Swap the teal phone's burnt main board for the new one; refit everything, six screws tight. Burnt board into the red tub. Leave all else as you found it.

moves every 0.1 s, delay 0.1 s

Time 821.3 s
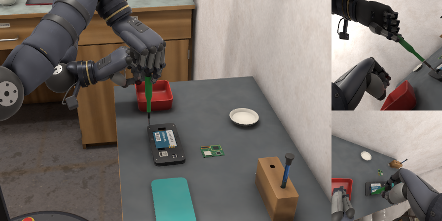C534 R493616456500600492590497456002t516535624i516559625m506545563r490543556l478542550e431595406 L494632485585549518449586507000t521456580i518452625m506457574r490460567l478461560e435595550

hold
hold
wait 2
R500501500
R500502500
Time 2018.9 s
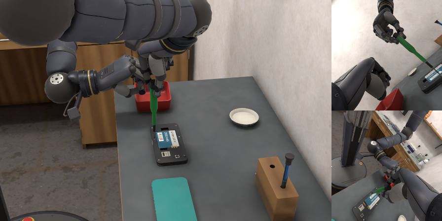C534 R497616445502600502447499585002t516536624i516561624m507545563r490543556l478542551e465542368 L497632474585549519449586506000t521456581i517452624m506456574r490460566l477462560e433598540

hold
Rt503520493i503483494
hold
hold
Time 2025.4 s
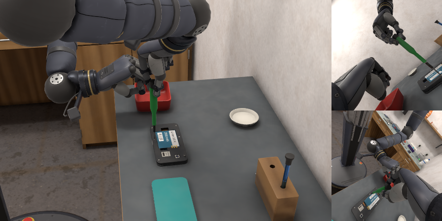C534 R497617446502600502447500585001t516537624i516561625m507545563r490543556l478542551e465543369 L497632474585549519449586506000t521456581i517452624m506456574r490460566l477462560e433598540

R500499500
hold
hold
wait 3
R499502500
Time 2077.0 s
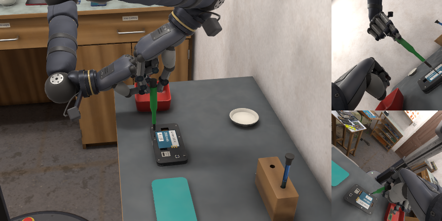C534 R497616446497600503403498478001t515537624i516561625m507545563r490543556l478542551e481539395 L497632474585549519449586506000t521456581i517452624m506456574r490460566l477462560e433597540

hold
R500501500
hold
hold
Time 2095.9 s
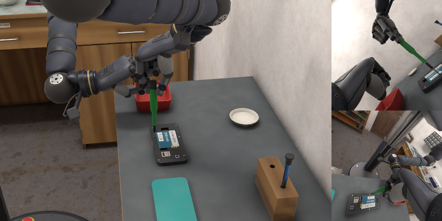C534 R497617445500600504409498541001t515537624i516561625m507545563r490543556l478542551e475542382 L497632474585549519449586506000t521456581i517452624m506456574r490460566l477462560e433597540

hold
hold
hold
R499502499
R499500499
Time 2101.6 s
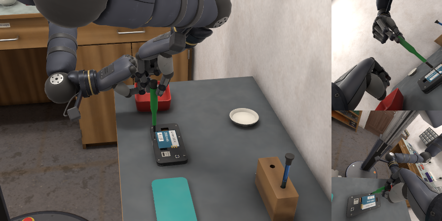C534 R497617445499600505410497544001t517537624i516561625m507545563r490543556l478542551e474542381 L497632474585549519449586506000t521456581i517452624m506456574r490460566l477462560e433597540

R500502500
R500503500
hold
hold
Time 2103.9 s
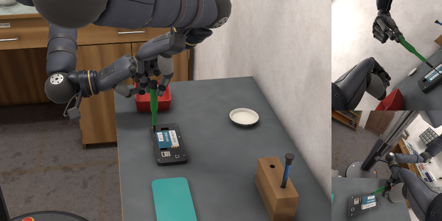C534 R497617445499600505410497544001t516537624i516561625m507545563r490543556l478542551e474543381 L497632474585549519449586506000t521456581i517452624m506456574r490460566l477462560e433597540

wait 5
R499500500
hold
hold
hold
R500501501
R500503501
hold
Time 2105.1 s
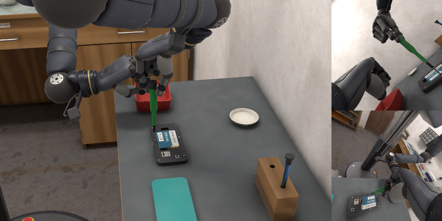C534 R497617445499600505410497544001t516537624i516561625m507545563r490543556l478542551e474543381 L497632474585549519449586506000t521456581i517452624m506456574r490460566l477462560e433597540

hold
R500500499
R500498499
hold
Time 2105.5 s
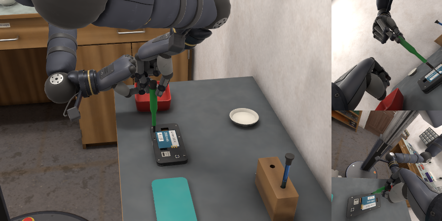C534 R497617445499600505410497544001t516537624i516561625m507545563r490543556l478542551e474543381 L497632474585549519449586506000t521456581i517452624m506456574r490460566l477462560e433597540

hold
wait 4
R501502500
R501503500
hold
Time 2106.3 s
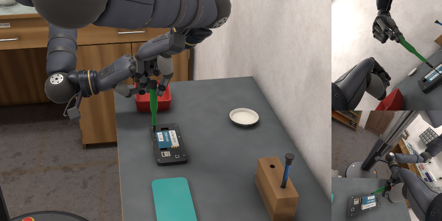C534 R497617445499600505410497544001t516537624i516561625m507545563r490543556l478542551e474543381 L497632474585549519449586506000t521456581i517452624m506456574r490460566l477462560e433597540

hold
R499500500
R500498500
R500498500
hold
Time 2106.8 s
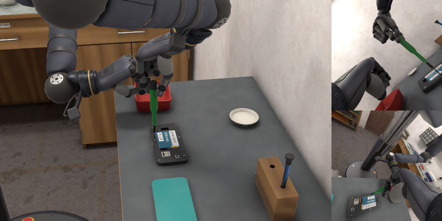C534 R497617445499600505410497544001t516537624i516561625m507545563r490543556l478542551e474543381 L497632474585549519449586506000t521456581i517452624m506456574r490460566l477462560e433597540

hold
hold
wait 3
R499502500
R499503500e500499500
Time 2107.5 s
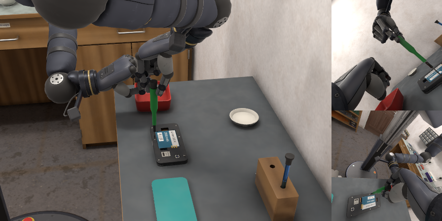C534 R497617445499600505410497544001t516537624i516561625m507545563r490543556l478542551e474543381 L497632474585549519449586506000t521456581i517452624m506456574r490460566l477462560e433597540

R500503500e501498501
hold
hold
R500500500
R500498499
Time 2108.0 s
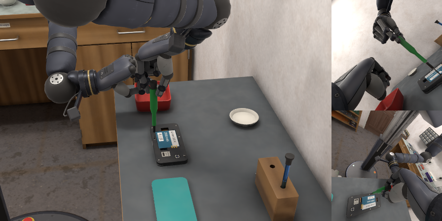C534 R497617445499600505410497544001t516537624i516561625m507545563r490543556l478542551e474542381 L497632474585549519449586506000t521456581i517452624m506456574r490460566l477462560e433597540

hold
R500499500
hold
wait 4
R499501501
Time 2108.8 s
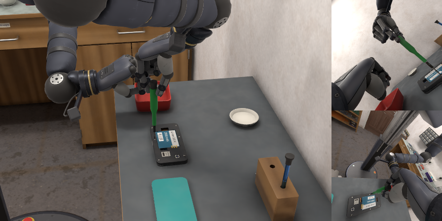C534 R497617445499600505410497544001t516537624i516561625m507545563r490543556l478542551e474542381 L497632474585549519449586506000t521456581i517452624m506456574r490460566l477462560e433597540

R499502501
R500502500
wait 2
R500500500
R500498500
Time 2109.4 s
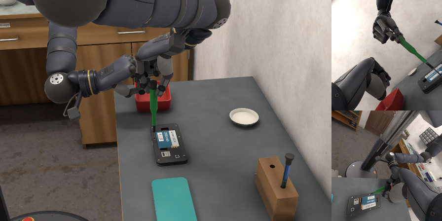C534 R497617445499600505410497544001t516537624i516561625m507545563r490543556l478542551e474542381 L497632474585549519449586506000t521456581i517452624m506456574r490460566l477462560e433597540

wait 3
R500500500
hold
hold
R500501500
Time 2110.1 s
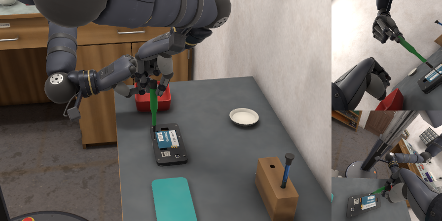C534 R497617445499600505410497544001t516537624i516561625m507545563r490543556l478542551e474542381 L497632474585549519449586506000t521456581i517452624m506456574r490460566l477462560e433597540

R500503500
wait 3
R500502499
R500503499
R500504500
R500504500500501500500
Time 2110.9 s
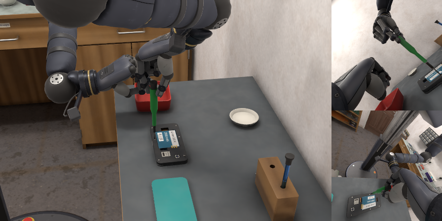C534 R497617445499600505410497544001t516537624i516561625m507545563r490543556l478542551e474542381 L497632474585549519449586506000t521456581i517452624m506456574r490460566l477462560e433597540

R500504499500506500500
R501504498500513500500
R500504498500521500500
R499504498500526500500e487500479
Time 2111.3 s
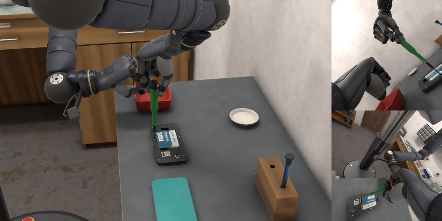C534 R498617445500600506415497552001t515537624i516561625m507545563r490543556l478542551e472543379 L497632474585549519449586506000t521456581i517452624m506456574r490460566l477462560e433597540

R499503498500523500500
R499503498500517500500
R500504499500510500500
hold
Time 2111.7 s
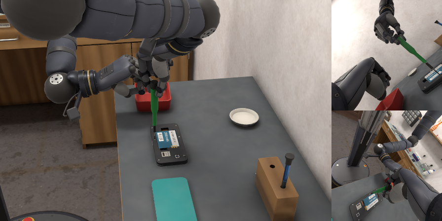C534 R497617445501600505435497576001t514537624i516561625m507545563r490543556l478542551e467543371 L496632474585549519449586506000t521456581i517452624m506456574r490460566l477462560e433597540

hold
hold
R499502499
R499500499
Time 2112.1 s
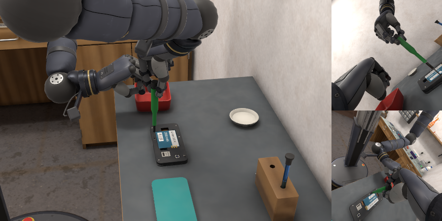C534 R497617445502600506437497578001t514537624i516561625m507545563r490543556l478542551e467543371 L497632474585549519449586506000t521456581i517452624m506456574r490460566l477462560e433597540

R500498499t505518494
R501496499
R500496500
hold
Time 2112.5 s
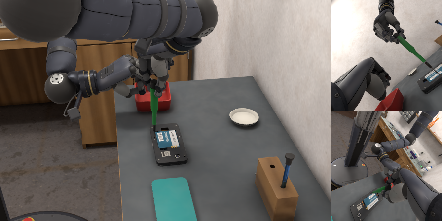C534 R497616445502600505437497578002t516536624i516561625m507545563r490543556l478542551e467542370 L497632474585549519449586506000t521456581i517452624m506456574r490460566l477462560e433597540

R499500500
R500501500
hold
R500501501
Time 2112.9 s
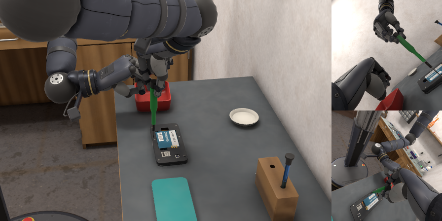C534 R497616445502600505437497578002t516536624i516561625m507545563r490543556l478542551e467542370 L497632474585549519449586506000t521456581i517452624m506456574r490460566l477462560e433597540

hold
hold
hold
R500497500500487500500 L498500511
R500493501500475500500 L497500521
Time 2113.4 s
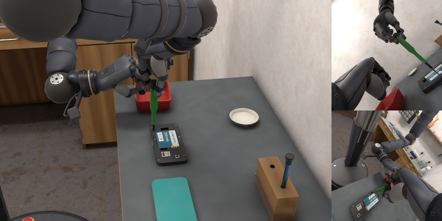C534 R497617445502600505437497578002t516536624i516561625m507545563r490543556l478542551e467542370 L497632474585549519449586506000t521456581i517452624m506456574r490460566l477462560e433597540

R500492508500470499500e519494526 L496500526
R498494514499470499500e520494530 L496500525
R497497517499469500500e520496535 L497500516
R497500518499469500500 L499500505
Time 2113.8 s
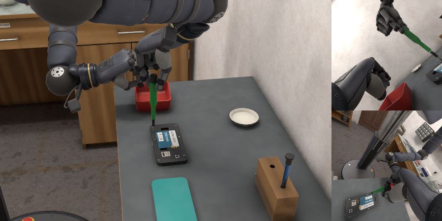C534 R497614449500600505409498542002t516536624i516561625m507545563r490543556l478542551e476541384 L495632484585549519449586506000t521456581i517452624m506456574r490460566l477462560e432596550

R498500517500470499500
R497502516500470499500
R498504511499470500500
R499505506499472500500e508498529
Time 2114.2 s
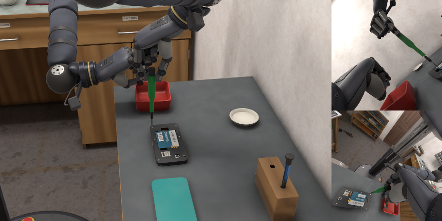C534 R496614455499600505400498503002t516536624i516561625m507545563r490543556l478542551e481541395 L495632485585549519449586506000t521456581i517452624m506456574r490460566l477462560e432596550

R499503502499483500500
R499501500500494500500
R500500499
hold
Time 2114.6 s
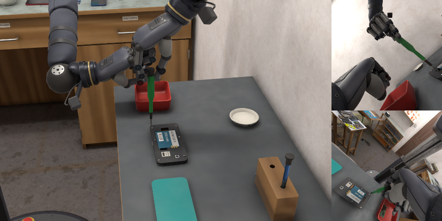C534 R495616457497600504403498476002t516536624i516561625m507545563r490543556l478542551e483540403 L495632485585549519449586506000t521456581i517452624m506456574r490460566l477462560e432596550

R500500500t501519493
R500501500500500498500
R499502500501500497500
hold
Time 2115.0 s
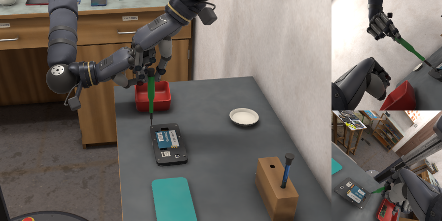C534 R496616456499600504403500476001t516536624i516561625m507545563r490543556l478542551e482540402 L495632485585549519449586506000t521456581i517452624m506456574r490460566l477462560e432596550

R500501499
hold
hold
hold
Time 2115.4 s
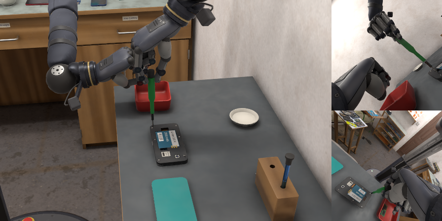C534 R496616456500600505403501476001t516536624i516561625m507545563r490543556l478542551e482540402 L495632484585549519449586506000t521456581i517452624m506456574r490460566l477462560e432596550

R499500500
hold
R499500499
hold
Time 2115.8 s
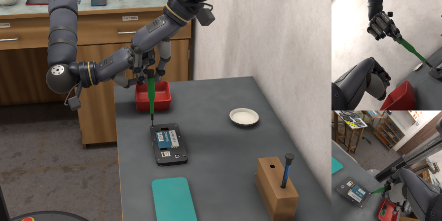C534 R495616456500600505403501476001t516536624i516561625m507545563r490543556l478542551e482540401 L495632485585549519449586506000t521456581i517452624m506456574r490460566l477462560e432596550

hold
hold
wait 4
R500499500
hold
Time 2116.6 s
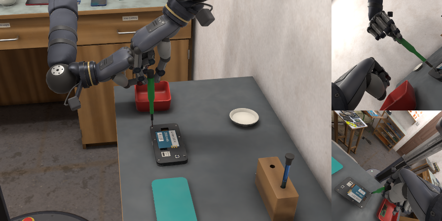C534 R495616456500600505403501476001t516536624i516561625m507545563r490543556l478542551e482540401 L495632485585549519449586506000t521456581i517452624m506456574r490460566l477462560e432596550

hold
hold
R499500500t503519493
hold
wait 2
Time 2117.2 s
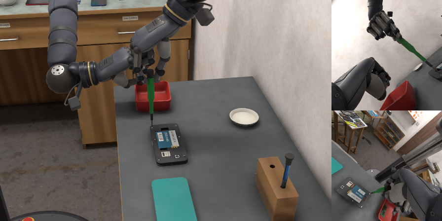C534 R495616456500600505403501476001t516536624i516561625m507545563r490543556l478542551e482540401 L495632485585549519449586506000t521456581i517452624m506456574r490460566l477462560e432596550

R500502500
R500503500
R500502501
hold
